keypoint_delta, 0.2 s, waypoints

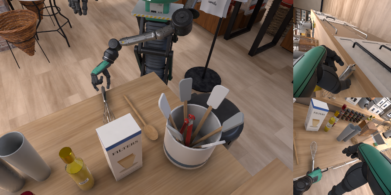R -210 328 740, 0 100 0, -24 0 -97, 96, tips 15 -12 123, 21 106 124, 4 106 125, -13 107 122, -28 104 102. L -221 721 685, 16 84 -52, 96 0 28, 23, tips 15 -20 124, 15 -73 125, 6 -44 74, -10 -40 66, -21 -39 59. Camera 749, 0 76 65, 100 0 0

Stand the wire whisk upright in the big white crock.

R500500500 L499512501504501501495501498t500500500i500500500m500500500r500500500l500500500
